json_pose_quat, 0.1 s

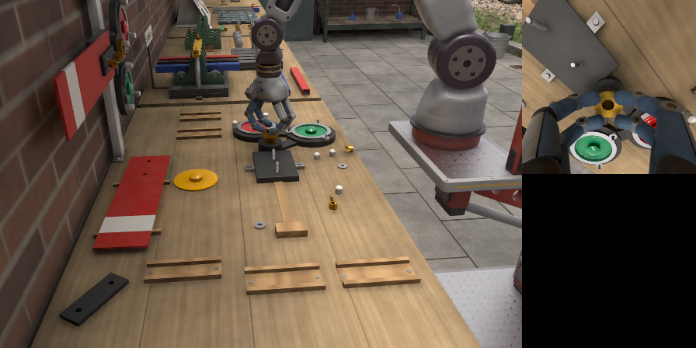R 711 -98 60, -1 0 -100, 76 -65 -1, 16, tips 18 -18 131, 18 14 131, -18 15 130, -18 -15 131. Base. Camera 833 1011 522, -8 -88 -47, -100 9 -1
{"arm": {"position": [0.711, -0.098, 0.060], "rotation": [0.003, -0.907, -0.421, 0.005], "gripper": 0.016, "thumb": [0.018, -0.018, 0.131], "index": [0.018, 0.014, 0.131], "middle": [-0.018, 0.015, 0.130], "ring": [-0.018, -0.015, 0.131]}, "base": [0.000, 0.000, 0.000]}

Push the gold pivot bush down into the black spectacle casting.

{"arm": {"position": [0.711, -0.098, 0.055], "gripper": 0.008, "thumb": [0.018, -0.014, 0.131], "index": [0.018, 0.009, 0.131], "middle": [-0.018, 0.010, 0.130], "ring": [-0.018, -0.010, 0.131]}}
